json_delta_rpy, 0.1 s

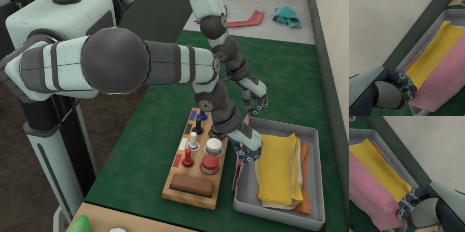R 530 -132 124, -3 -1 -100, 100 -3 -2, 0, tips 15 35 103, 20 48 105, 5 47 105, -8 36 47. L 537 54 123, -2 0 -100, -100 2 2, 0, tips 12 -41 102, 21 -48 105, 5 -52 104, -8 -36 47. Base. Camera 488 -640 681, -19 73 -66, 97 25 -1

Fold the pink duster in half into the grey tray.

{"right": {"position": {"x": 7.0, "y": -0.7, "z": -2.2}, "rotation": {"roll": 0.0, "pitch": 0.2, "yaw": 0.0}}, "left": {"position": {"x": 6.1, "y": -0.3, "z": -0.9}}}
